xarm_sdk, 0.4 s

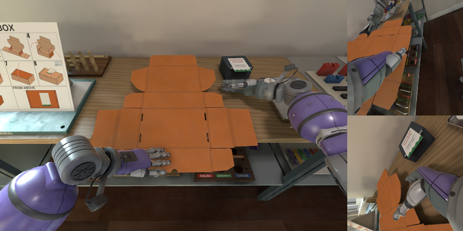R 676 -213 922, 9 99 -5, 85 -10 -51, 96, tips 15 -12 123, 21 104 125, 4 106 125, -13 107 122. L 347 100 823, -4 6 -100, -57 82 8, 29, tips 55 -104 74, 26 -140 101, 4 -154 101, -18 -146 96. Base. Head 0 48. Camera 169 0 1300, 67 0 -74, 0 -100 0
right.set_servo_cartesian([676.3, -213.1, 921.8, -95.2, -59.2, -0.8])
right.set_gripper_position(850)
right.move_thumb(15.0, -12.3, 123.0)
right.move_index(21.0, 104.2, 124.7)
right.move_middle(3.9, 105.9, 125.4)
right.move_ring(-12.5, 106.7, 121.6)
left.set_servo_cartesian([346.5, 100.4, 822.6, 175.6, 0.1, -145.1])
left.set_gripper_position(253)
left.move_thumb(55.2, -103.9, 74.2)
left.move_index(26.3, -140.5, 100.7)
left.move_middle(3.8, -154.3, 100.8)
left.move_ring(-18.0, -145.9, 96.2)
base.move(0.0, 0.0, 0.0)
head.move(0.0, 47.9)

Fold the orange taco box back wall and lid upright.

right.set_servo_cartesian([676.8, -153.5, 923.0, -95.2, -59.2, 4.1])
right.move_thumb(14.9, -12.0, 123.1)
right.move_index(21.1, 105.6, 124.3)
right.move_middle(3.9, 105.3, 125.1)
right.move_ring(-12.6, 106.7, 121.6)
left.set_servo_cartesian([346.1, 100.7, 817.7, 175.3, 0.1, -145.1])
left.set_gripper_position(250)
left.move_thumb(56.1, -104.2, 74.5)
left.move_index(27.2, -143.4, 96.9)
left.move_middle(4.3, -153.4, 101.9)
left.move_ring(-18.1, -144.4, 97.9)
base.move(0.1, -0.1, 0.0)
